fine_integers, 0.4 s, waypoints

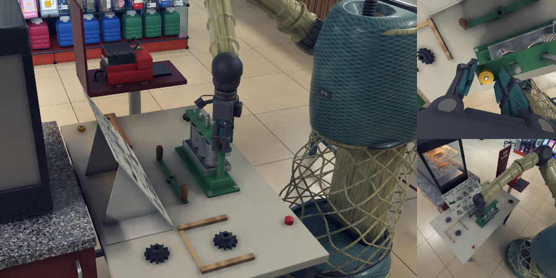R 706 94 175, 0 0 -100, -71 -70 0, 46. Base. Camera 1485 1159 969, -48 -71 -51, -84 54 4
70638,9442,17497,28957,-12151,6,4623,0,0,0

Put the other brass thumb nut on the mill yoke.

70655,9454,17941,28916,-12243,20,4609,0,2,2
